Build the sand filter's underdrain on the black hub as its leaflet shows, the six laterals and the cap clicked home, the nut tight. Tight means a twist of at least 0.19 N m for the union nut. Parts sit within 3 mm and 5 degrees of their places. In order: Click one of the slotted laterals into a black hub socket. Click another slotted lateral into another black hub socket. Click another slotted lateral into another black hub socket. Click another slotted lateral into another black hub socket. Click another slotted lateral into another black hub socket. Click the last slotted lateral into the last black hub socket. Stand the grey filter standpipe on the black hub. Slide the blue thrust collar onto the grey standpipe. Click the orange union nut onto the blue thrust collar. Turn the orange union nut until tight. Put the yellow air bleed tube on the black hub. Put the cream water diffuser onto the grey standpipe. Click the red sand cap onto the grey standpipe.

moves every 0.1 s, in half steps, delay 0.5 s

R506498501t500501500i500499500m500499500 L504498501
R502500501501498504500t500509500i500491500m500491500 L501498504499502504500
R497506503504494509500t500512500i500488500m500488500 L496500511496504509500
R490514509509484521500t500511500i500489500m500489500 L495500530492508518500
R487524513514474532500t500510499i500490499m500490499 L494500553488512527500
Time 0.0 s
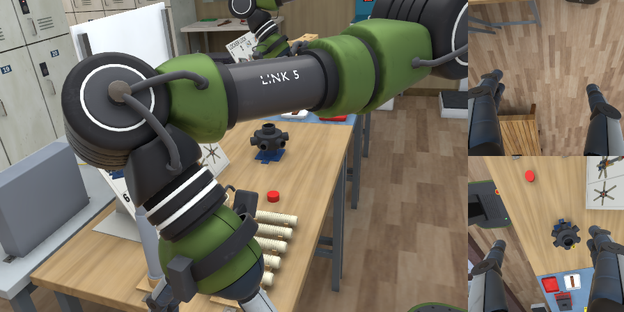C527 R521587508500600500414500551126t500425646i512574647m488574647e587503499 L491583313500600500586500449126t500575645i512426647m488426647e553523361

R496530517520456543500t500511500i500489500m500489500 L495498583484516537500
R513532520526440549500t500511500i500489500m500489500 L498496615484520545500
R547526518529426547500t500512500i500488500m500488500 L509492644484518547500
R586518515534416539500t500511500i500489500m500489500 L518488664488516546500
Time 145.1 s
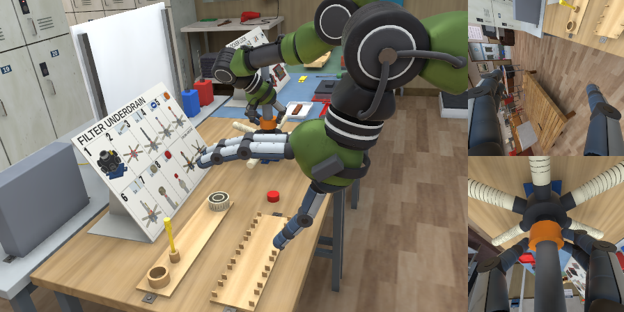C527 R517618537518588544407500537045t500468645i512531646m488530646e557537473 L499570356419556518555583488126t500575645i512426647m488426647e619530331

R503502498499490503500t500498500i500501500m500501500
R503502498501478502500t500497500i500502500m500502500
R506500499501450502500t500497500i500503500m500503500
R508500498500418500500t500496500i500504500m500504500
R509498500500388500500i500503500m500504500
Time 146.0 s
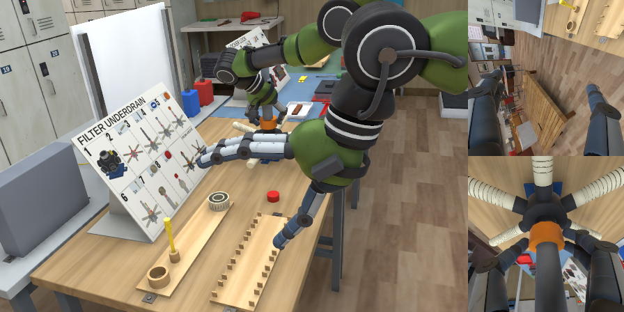C527 R517618537513588545404499528051t500465645i512534646m488534646e560539471 L499570356419556518555583488126t500575645i512426647m488426647e619530331

R506494503504370502500
R503494505504382502500
R502494508506396503500
R501494511506408503500
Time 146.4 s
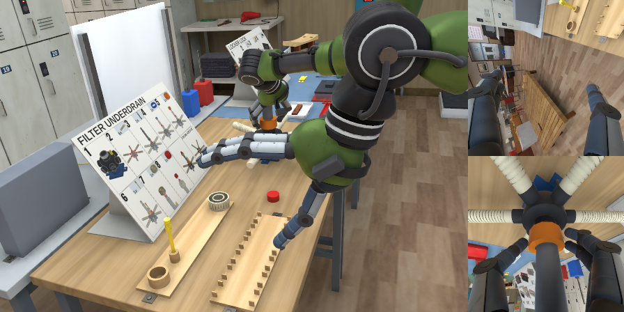C527 R517619537482589542407498464057t500462645i512537646m488537646e578545459 L499570356419556518555583488126t500575645i512426647m488426647e619530330

R503496510505416504500
R503496510504424502500
R500496509504434502500
R499496507504454502500
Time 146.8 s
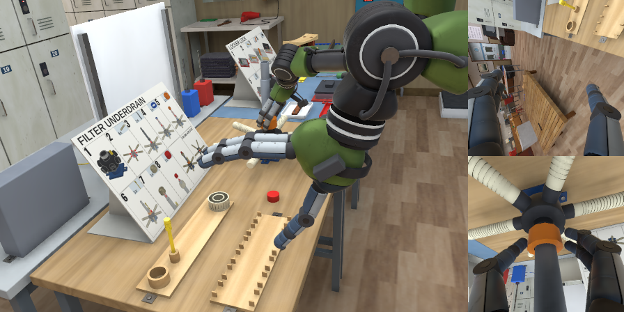C527 R518619537458589517456497410057t500462645i512537646m488537646e590547450 L499570356419556518554583488126t500575645i512426647m488426647e619530331

hold
hold
hold
hold
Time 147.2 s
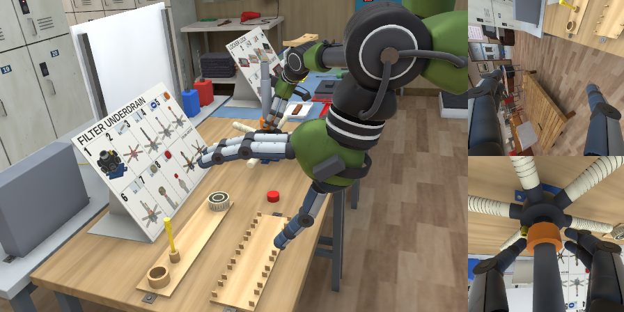C527 R518618537453588496503497400058t500462645i512537646m488537646e589547452 L499570356419556518555583488126t500575645i512426647m488426647e619530331

hold
Rt500504500i500496500m500496500
R502498499500502500500t500505500i500495500m500495500
R501498497500504500500t500505500m500495500
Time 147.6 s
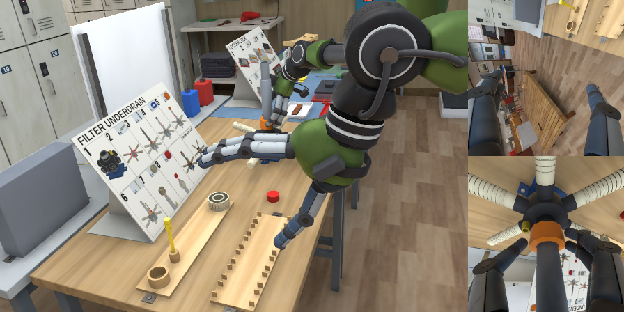C527 R517618538454588488523499403058t500462645i512537646m488537646e588547455 L499570356419556518555583488126t500575645i512426647m488426647e619530331

R501498497500506500500t500505500i500495500m500495500
R501498497500506500500t500505500i500501500m500500501
R502500499500510500500t500504499i500497500m500497500
R501500497500524500500t500511497i500492499m500491498
R501500495500542500500t500518495i500485497m500485496
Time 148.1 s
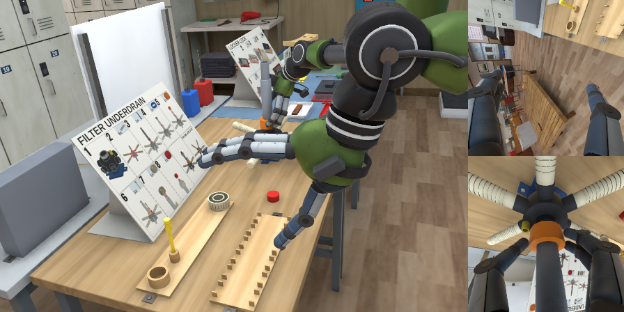C527 R517618538454588488523499403053t500465645i512534646m488534646e588547455 L499570356419556518555583488126t500575645i512426647m488426647e619530331

R501500493500560500500t500519495i500484497m500484496
R502500492500572500500t500520494i500484496m500484496
R500500493500582500500i500485497
R500500493502594499500m500485497
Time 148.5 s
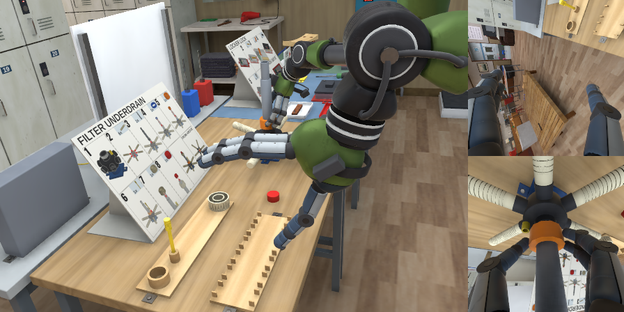C527 R518618538454588490520499402049t500467646i512534646m488533647e588547454 L499570356419556518555583488126t500575645i512426647m488426647e619530331

R500498493502604499500
R499498494503610501500
R499498494503612501500
R499498494502614499500
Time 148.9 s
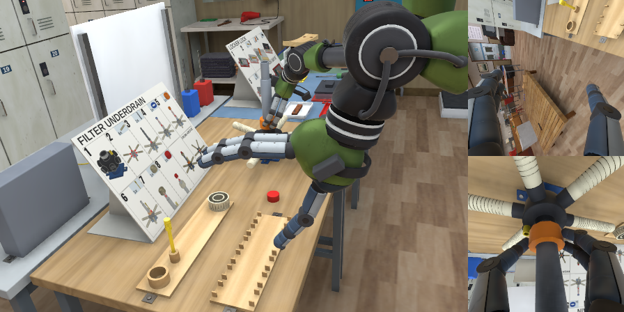C527 R518618538453588502492498400046t500468645i512531646m488531646e590547450 L499570356419556518555583488126t500575645i512426647m488426647e619530331

R497498495502614499500
R497498495501612497500
R495498496499612498500
R495498496499612498500
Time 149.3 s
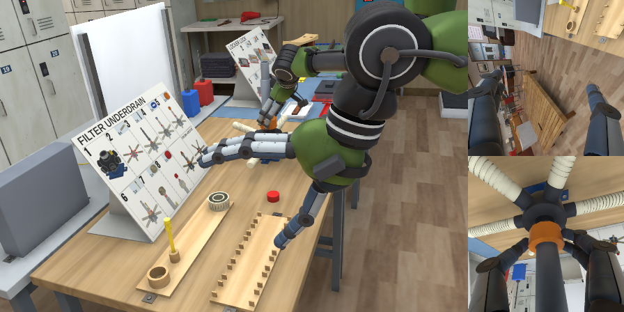C527 R518618538461588525442498418045t500468645i512531646m488531646e589547451 L499570356419556518555583488126t500575645i512426647m488426647e619530331

R495498496499604498500
R496498498498584497500
R498496497496560498500
R501496497497536499500
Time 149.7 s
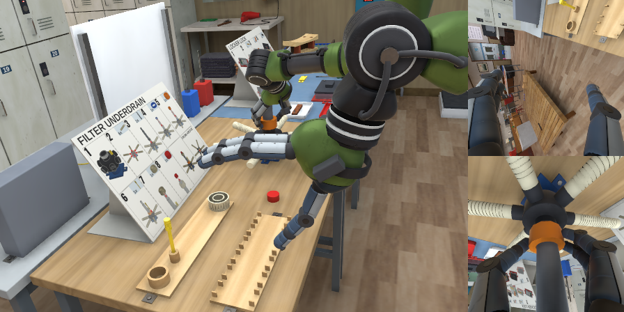C527 R518618537483588545406498467045t500469645i512531646m488531647e578545458 L499570356419556518555583488126t500575645i512426647m488426647e619530331

hold
hold
hold
hold
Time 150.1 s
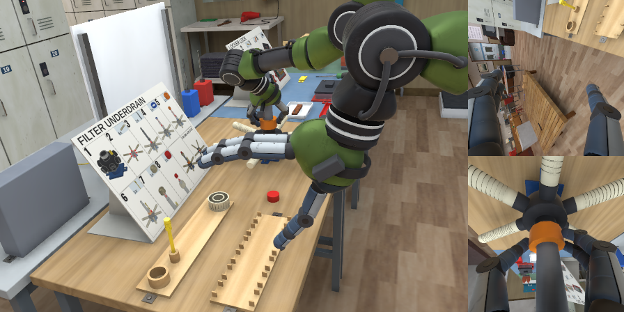C527 R517618537510588547403498523045t500469645i512531646m488531647e562540469 L499570356419556518555583488126t500575645i512426647m488426647e619530331

R501498497499498498500t500516496i500487497m500486497
R501498497499496498500t500507499i500494499m500494499
R502498496500488500500t500499500i500501500m500501500
R503498498500478500500t500498500i500502500m500502500
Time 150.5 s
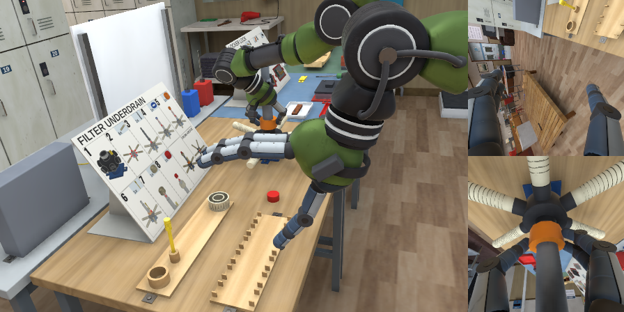C527 R517618537517588544407499538046t500469645i512532646m488531647e557537473 L499570356419556518555583488126t500575645i512426647m488426647e619530331

R505498497500450500500t500497500i500503500m500503500
R506498499500418500500t500497500i500504500m500504500
R509498500500388500500t500497500i500503500m500503500
R510498501502370499500
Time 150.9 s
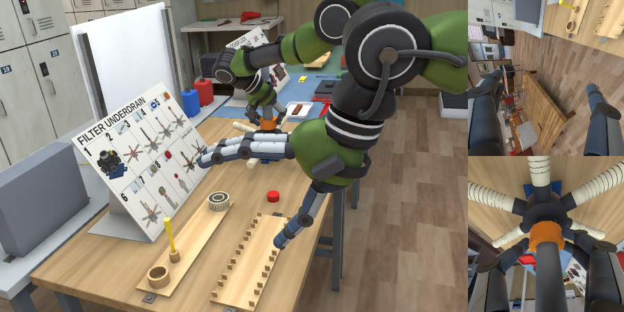C527 R517618537517588544407499537047t500468645i512532646m488532647e557537473 L499570356419556518555583488126t500575645i512426647m488426647e619530331

R511496503503360501500m500501500
R509496504503356501500t500499500
R508496502503362501500
R506496503504370502500t500499501
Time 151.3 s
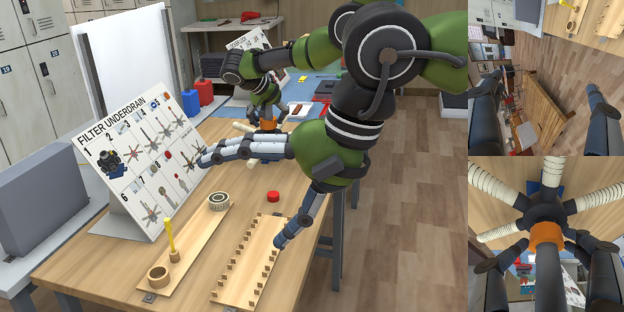C527 R517619537503589546400499508054t500465645i512536646m488535647e564541468 L499570356419556518555583488126t500575645i512426647m488426647e619530331

R505494504505382501500
R504494507506398503500
R502494508505410504500
R502496508505418504500
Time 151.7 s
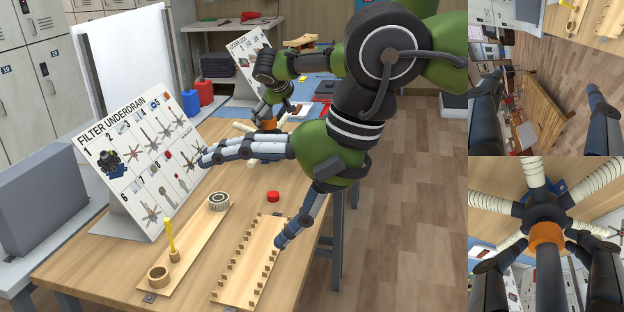C527 R517619538470589534422497437056t500463645i512537646m488536647e583546456 L499570356419556518555583488126t500575645i512426647m488426647e619530331

R501496511504424502500
R500496509504434502500
R499496507504454502500
hold
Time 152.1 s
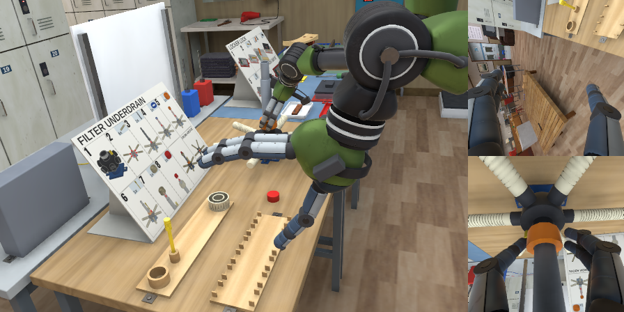C527 R517619537455589509476497403058t500462646i512537646m488537647e590547450 L499570356419556518555583488126t500575645i512426647m488426647e619530331

hold
hold
hold
hold
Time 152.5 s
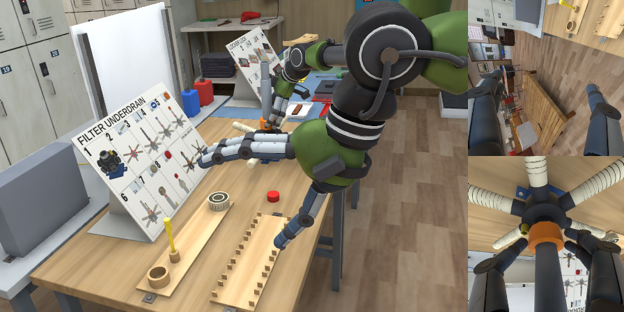C527 R518619538454588491516498401057t500462646i512537646m488537647e589547453 L499570356419556518555583488126t500575645i512426647m488426647e619530331

R502498499t500504500i500496500m500496500
R502498499500502500500t500505500i500495500m500495500
R502498499500504500500t500505500m500495500
Rt500506500i500495500m500495500
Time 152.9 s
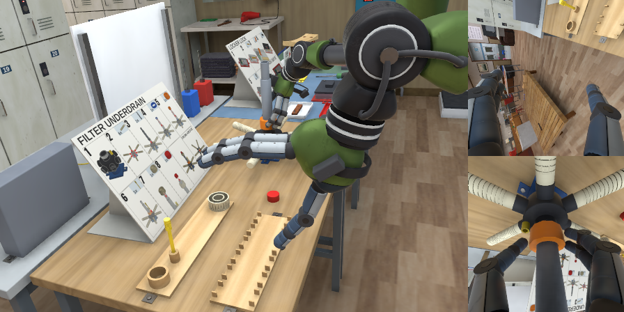C527 R517618538454588488523499403057t500462646i512537646m488537647e588547455 L499570356419556518555583488126t500575645i512426647m488426647e619530331

R501498497500506500500t500502500i500501500m500499500
R501500497500510500500t500507498i500495499m500494499
R501500497500526500500t500515496i500489498m500488497
R501500495500542500500t500521494i500484497m500484496
R500500493499560498500t500519494m500484496
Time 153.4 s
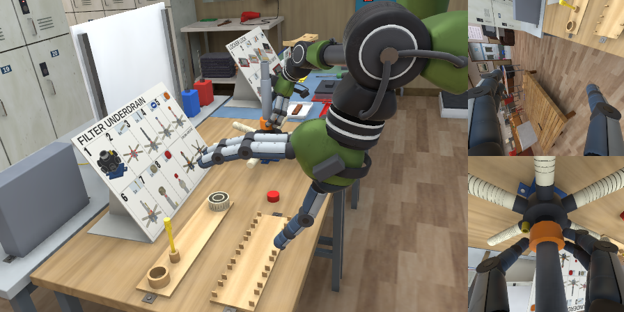C527 R518618538454588489522499402050t500466646i512533646m488533647e588547455 L499570356419556518555583488126t500575645i512426647m488426647e619530331

R500498493500572500500t500520494i500484497m500483496
R500500493500582500500m500484496
R500500493502594499500i500486497
R500498493503604501500
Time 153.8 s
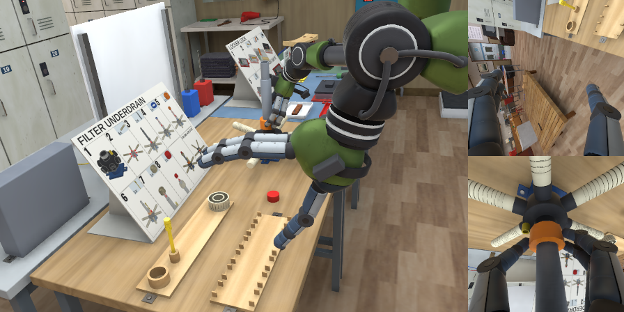C527 R518618538453588493513499401046t500468645i512532646m488532647e588547453 L499570356419556518555583488126t500575645i512426647m488426647e619530331

R499498494504610500500
R499498494504612500500
R497498495502612499500
R497498495502612499500
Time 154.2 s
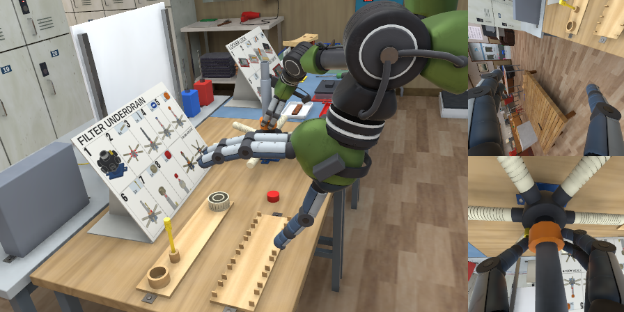C527 R518618538454588510475498403046t500468645i512531646m488531646e590547450 L499570356419556518555583488126t500575645i512426647m488426647e619530331

R497498495499612498500
R495498496499612498500
R495498496499612498500
R495498496499604498500
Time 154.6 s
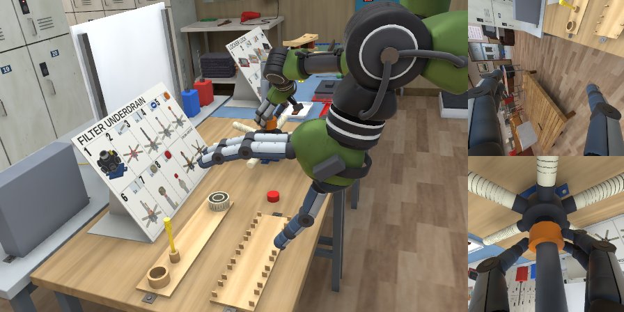C527 R518619538468588535425499434046t500468645i512531646m488531646e587547452 L499570356419556518555583488126t500575645i512426647m488426647e619530331

R496496498499584498500
R499496498497560499500
R501496497497536499500
hold
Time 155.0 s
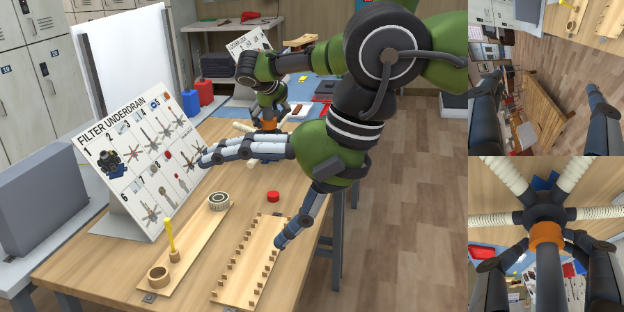C527 R517619537493588547401498489046t500468645i512531646m488531646e574544461 L499570356419556518555583488126t500575645i512426647m488426647e619530331

hold
hold
hold
R501498497500498500500t500517496i500487497m500486497
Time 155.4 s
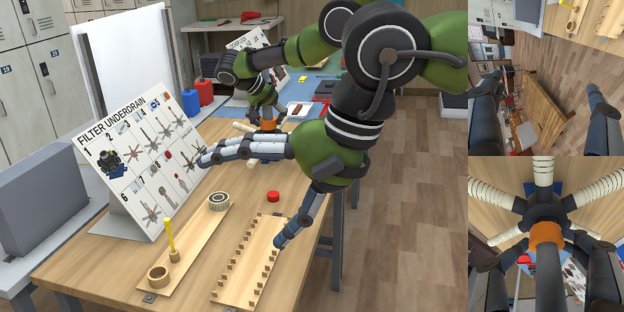C527 R517619537515588545406499533046t500468645i512531646m488531646e559539471 L499570356419556518555583488126t500575645i512426647m488426647e619530331

R501498497500496500500t500507499i500494499m500494499
R502498496500488500500t500499500i500501500m500501500
R503498498500478500500t500498500i500502500m500502500
R505498497500448500500t500497500i500503500m500503500
R506498499500418500500t500497500i500504500m500504500
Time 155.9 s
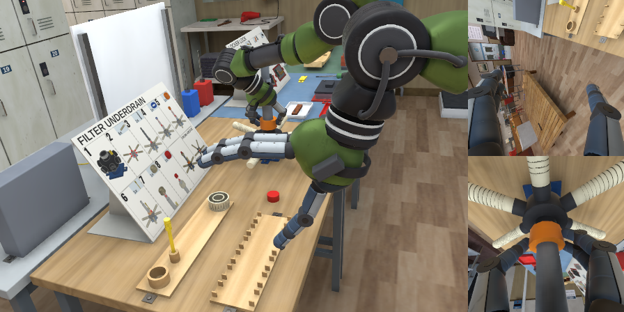C527 R517619537517588544408499538046t500468645i512531646m488531646e557537473 L499570356419556518555583488126t500575645i512426647m488426647e619530331

R509498500500388500500t500497500i500503500m500503500
R510496501502370499500
R511496503503360501500m500501500
R511496503504356500500t500499500
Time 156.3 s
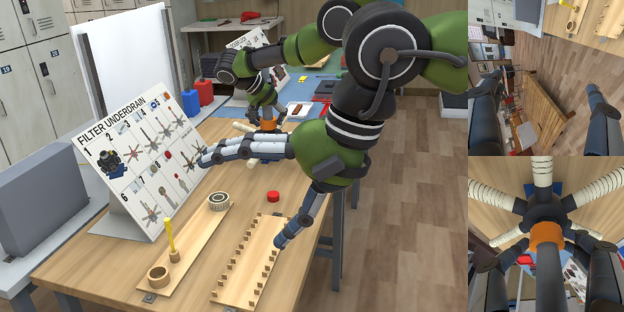C527 R517619537514588545405499531050t500466645i512533646m488533646e559538472 L499570356419556518555583488126t500575645i512426647m488426647e619530331

R508496502503362501500m500501500
R506496503503370501500
R505496504504384502500
R504496507506398503500
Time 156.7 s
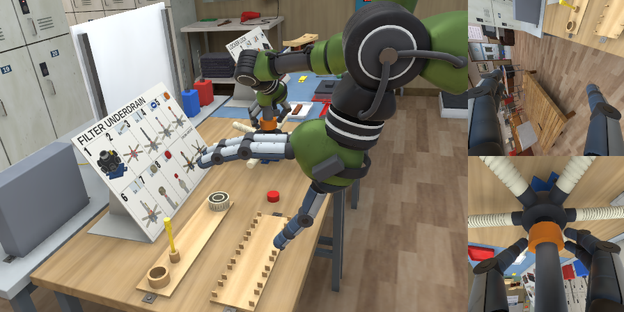C527 R517619538485589544404498472056t500463645i512536646m488536646e573544462 L499570356419556518555583488126t500575645i512426647m488426647e619530331

R502494508505410504500
R501494511505416504500
R501494511504424502500
R500496509504434502500
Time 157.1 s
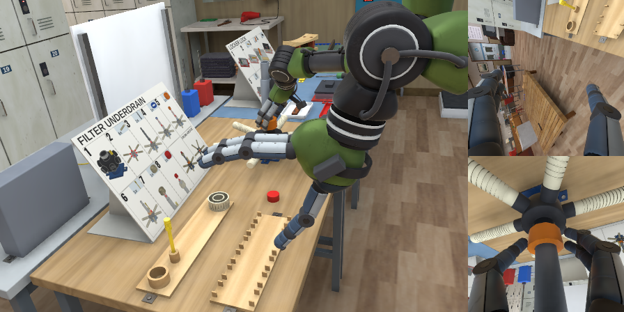C527 R518619537460589520450497414057t500463645i512536646m488537646e589547452 L499570356419556518555583488126t500575645i512426647m488426647e619530331

R500496504504456502500
hold
hold
R502498499500496500500
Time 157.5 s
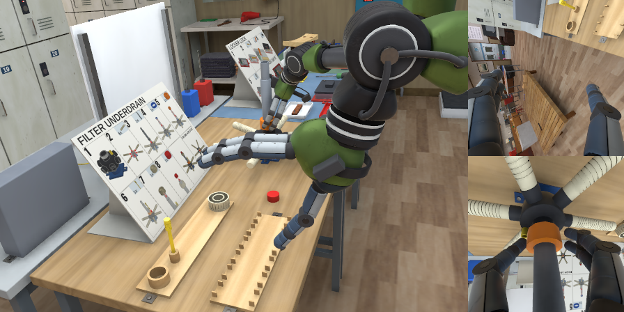C527 R517619537453588498498497400057t500462645i512536646m488537646e590547451 L499570356419556518555583488126t500575645i512426647m488426647e619530331

hold
hold
hold
Rt500504500i500496500m500496500
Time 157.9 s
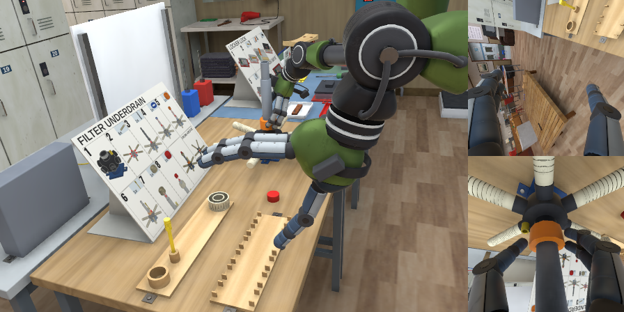C527 R517618538454588489522499402057t500462645i512536646m488537646e588547454 L499570356419556518555583488126t500575645i512426647m488426647e619530331

R502500499500502500500t500505500i500495500m500495500
R502500499500504500500
R501498497500506500500t500505500i500495500m500495500
R499498498500506500500t500500501i500501500m500495500
R501498497500510500500t500503500i500498500m500498500
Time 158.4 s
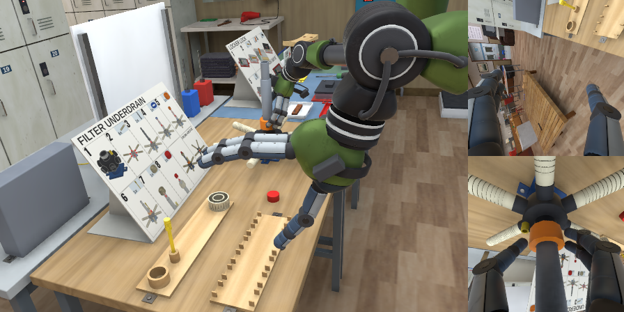C527 R518618538454588488523499403057t500462645i512536646m488537646e588547455 L499570356419556518555583488126t500575645i512426647m488426647e619530331

R501500497500524500500t500511498i500492499m500493499
R500500496500542500500t500519495i500486497m500487497
R501500495500560500500t500520494i500485496m500485496
R500500493502572499500t500521494i500484496m500484496
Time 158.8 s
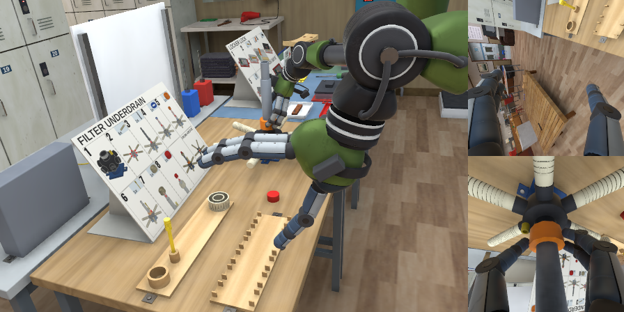C527 R518618538454588489521499402049t500466645i512532647m488532647e588547455 L499570356419556518555583488126t500575645i512426647m488426647e619530331

R500500493502582499500t500520494
R500500493502594499500i500485497
R499498494503604501500
R499498494503610501500
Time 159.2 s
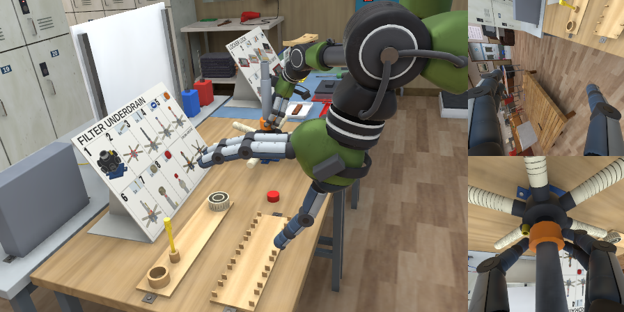C527 R518619538453588495506498400046t500468645i512531646m488531646e589547453 L499570356419556518555583488126t500575645i512426647m488426647e619530331

R499498494504612500500
R497498495502612499500
R497498495502612499500
R495498496501612497500
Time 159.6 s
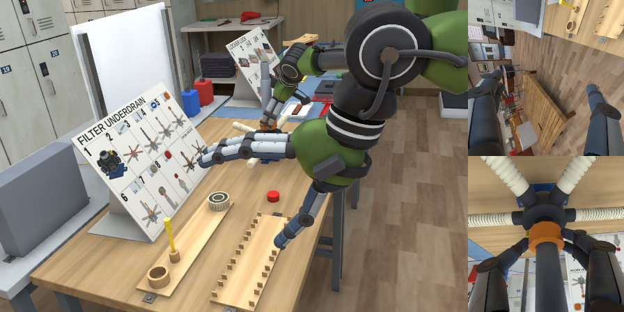C527 R518619538456589516462498408046t500468645i512530646m488530646e591547450 L499570356419556518554583488126t500575645i512426647m488426647e619530331

R495498496499612498500
R495498496499612498500
R496498498499604498500
R496498498498584497500
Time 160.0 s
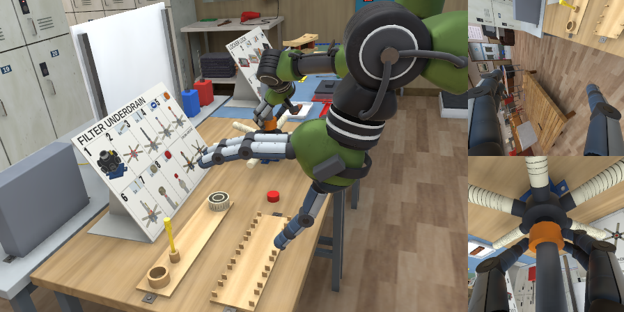C527 R518619537473588539416498446046t500468645i512531646m488531646e585546454 L499570356419556518555583488126t500575645i512426647m488426647e619530331

R499496498496562498500
R501496497497536499500
hold
hold
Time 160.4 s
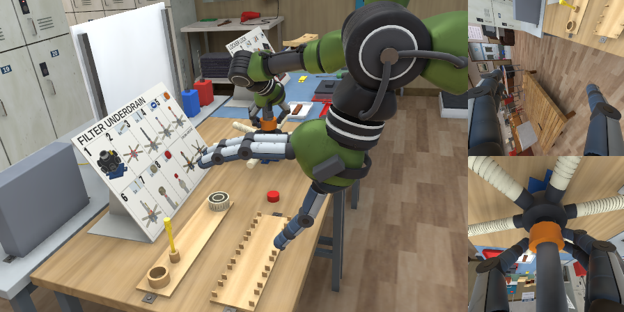C527 R517619537500588548400498504046t500468645i512531646m488531646e569543464 L499570356419556518555583488126t500575645i512426647m488426647e619530331

hold
hold
Rt500517496i500487497m500487497
R503498498499496498500t500507499i500494499m500494499
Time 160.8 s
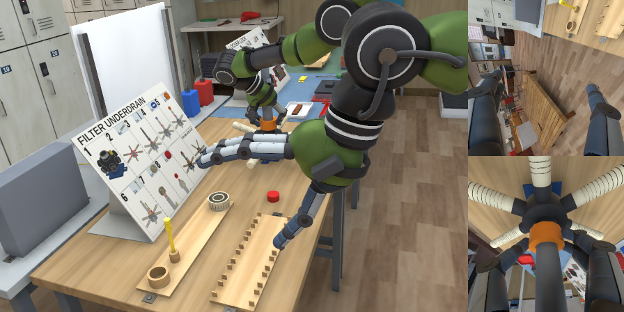C527 R517619537516588545407499536046t500468645i512531646m488531646e558538472 L499570356419556518555583488126t500575645i512426647m488426647e619530331

R503498498500490500500t500499500i500501500m500501500
R503498498500478500500t500498500i500502500m500502500
R505498497500450500500t500497500i500503500m500503500
R506498499500418500500t500496500i500503500m500503500
R509500500500388500500m500503500
R510498501502370499500t500498500i500502500
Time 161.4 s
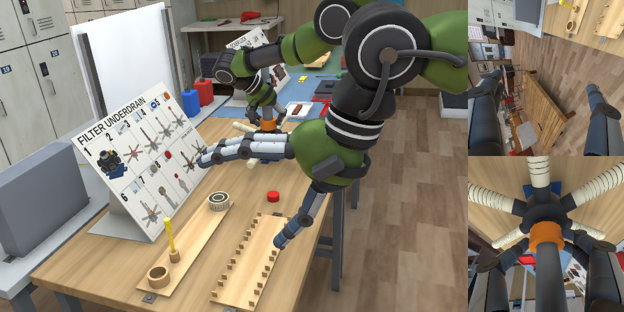C527 R517619537517588544407499537046t500468645i512531646m488531646e557537473 L499570356419556518555583488126t500575645i512426647m488426647e619530331

R510496501503360501500i500502500m500502500
R508494502504356500500
R508494502504362500500
R506496503503370501500
